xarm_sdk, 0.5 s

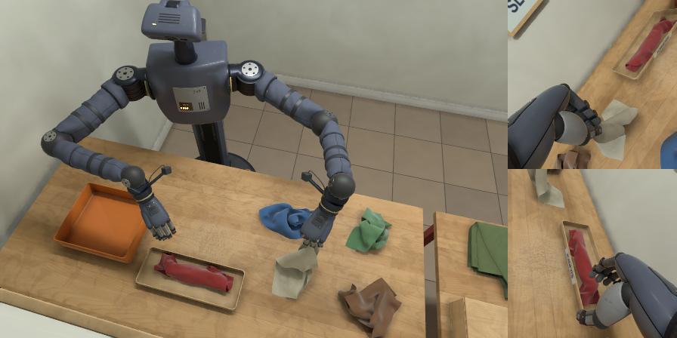R 552 -95 166, 0 0 -100, 85 52 0, 57, tips 15 11 125, 21 83 126, 4 83 125, -13 84 122, -28 86 109. L 651 378 245, 0 0 -100, -76 66 0, 0, tips 14 -37 125, 20 -51 126, 4 -49 127, -13 -47 122, -28 -49 109. Base. Camera 1003 202 1219, -53 2 -85, 5 100 -1
right.set_servo_cartesian([551.6, -94.7, 165.7, 179.9, 0.1, 121.3])
right.set_gripper_position(509)
right.move_thumb(14.8, 10.8, 124.6)
right.move_index(21.3, 83.3, 125.6)
right.move_middle(3.8, 83.2, 125.1)
right.move_ring(-12.6, 84.0, 121.6)
right.move_little(-28.0, 85.8, 109.3)
left.set_servo_cartesian([650.6, 378.4, 245.1, 180.0, 0.0, -131.0])
left.set_gripper_position(0)
left.move_thumb(14.4, -37.3, 125.1)
left.move_index(20.1, -50.9, 125.6)
left.move_middle(3.8, -49.3, 126.7)
left.move_ring(-12.6, -47.1, 121.6)
left.move_little(-27.8, -49.0, 108.9)
base.move(0.0, 0.0, 0.0)

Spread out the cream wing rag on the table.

right.set_servo_cartesian([549.3, -93.6, 177.6, 179.8, 0.0, 136.8])
right.set_gripper_position(510)
right.move_thumb(14.9, 11.2, 124.7)
right.move_index(21.3, 83.5, 125.6)
right.move_middle(3.8, 82.9, 125.2)
right.move_ring(-12.6, 84.2, 121.6)
right.move_little(-27.9, 85.3, 109.3)
left.set_servo_cartesian([635.4, 311.0, 301.0, 179.8, 0.1, -127.9])
left.move_thumb(16.5, -55.2, 118.3)
left.move_index(19.8, -41.4, 121.7)
left.move_middle(4.6, -42.3, 123.1)
base.move(0.2, 0.0, 0.0)
